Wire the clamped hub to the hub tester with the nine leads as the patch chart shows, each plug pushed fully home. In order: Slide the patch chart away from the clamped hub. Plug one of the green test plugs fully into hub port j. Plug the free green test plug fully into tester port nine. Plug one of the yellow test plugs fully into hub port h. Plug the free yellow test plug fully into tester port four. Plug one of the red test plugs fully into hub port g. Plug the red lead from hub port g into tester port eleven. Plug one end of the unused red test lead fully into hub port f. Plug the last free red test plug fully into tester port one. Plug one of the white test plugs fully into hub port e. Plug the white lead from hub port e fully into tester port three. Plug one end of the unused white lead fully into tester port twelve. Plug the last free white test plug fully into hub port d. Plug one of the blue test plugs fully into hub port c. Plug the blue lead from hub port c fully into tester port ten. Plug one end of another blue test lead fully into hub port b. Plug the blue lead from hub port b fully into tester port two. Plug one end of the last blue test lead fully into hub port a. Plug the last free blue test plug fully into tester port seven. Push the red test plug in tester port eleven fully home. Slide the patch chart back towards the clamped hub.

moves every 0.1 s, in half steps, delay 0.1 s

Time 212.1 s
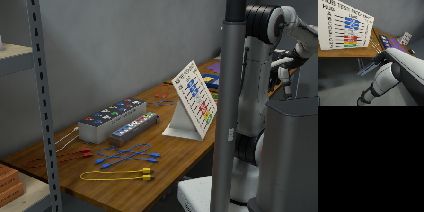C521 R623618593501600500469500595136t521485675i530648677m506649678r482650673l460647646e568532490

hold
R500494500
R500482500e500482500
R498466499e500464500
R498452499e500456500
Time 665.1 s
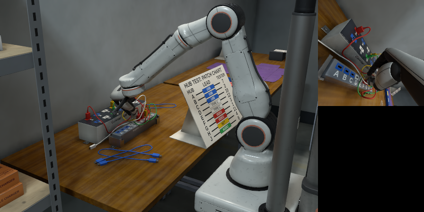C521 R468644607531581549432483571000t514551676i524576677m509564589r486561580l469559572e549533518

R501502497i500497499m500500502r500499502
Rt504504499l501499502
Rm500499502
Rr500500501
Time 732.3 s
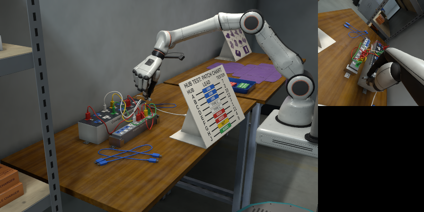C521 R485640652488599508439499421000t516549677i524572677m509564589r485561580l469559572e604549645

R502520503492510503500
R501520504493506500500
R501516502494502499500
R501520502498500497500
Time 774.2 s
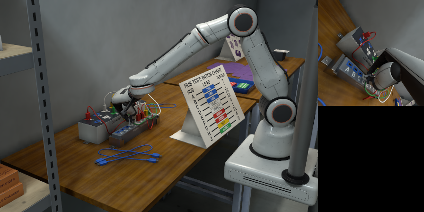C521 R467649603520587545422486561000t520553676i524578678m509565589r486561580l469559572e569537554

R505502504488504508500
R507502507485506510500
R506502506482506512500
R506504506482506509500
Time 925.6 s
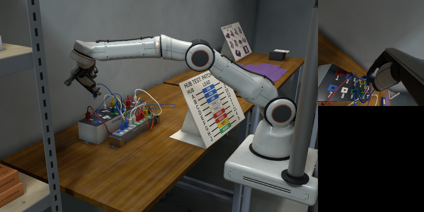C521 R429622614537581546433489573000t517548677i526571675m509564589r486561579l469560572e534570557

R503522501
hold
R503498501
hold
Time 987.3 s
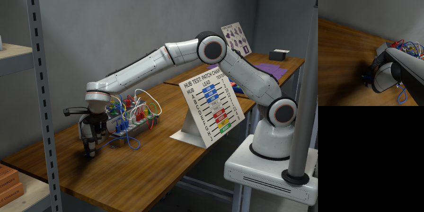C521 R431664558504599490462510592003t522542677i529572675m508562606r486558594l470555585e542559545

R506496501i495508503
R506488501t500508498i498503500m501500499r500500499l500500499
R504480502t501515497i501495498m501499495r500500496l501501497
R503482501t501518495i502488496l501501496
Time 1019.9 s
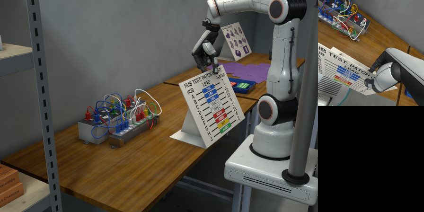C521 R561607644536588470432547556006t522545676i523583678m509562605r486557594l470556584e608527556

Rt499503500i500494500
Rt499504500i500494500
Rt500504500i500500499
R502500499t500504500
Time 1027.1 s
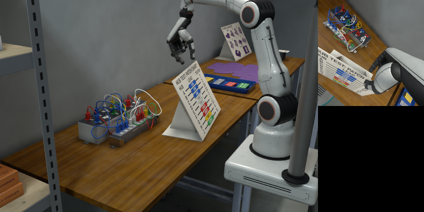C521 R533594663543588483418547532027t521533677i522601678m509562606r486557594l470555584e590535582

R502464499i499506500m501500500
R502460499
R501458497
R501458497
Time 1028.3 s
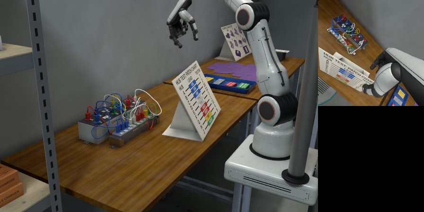C521 R533574663543589483418547532041t521523677i521609678m509562606r486557594l470555584e587538587

hold
hold
hold
hold
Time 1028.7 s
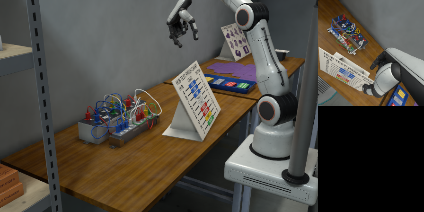C521 R533574663544588483418547532041t521523677i521609678m509562606r486557594l470555584e587538587

hold
hold
hold
hold
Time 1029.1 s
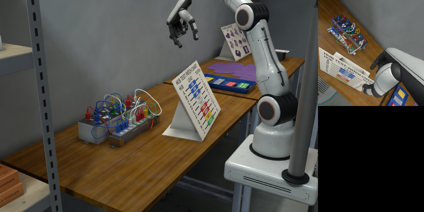C521 R533574663544588483418547532041t521523677i521609678m509562606r486557594l470555584e587538587

done
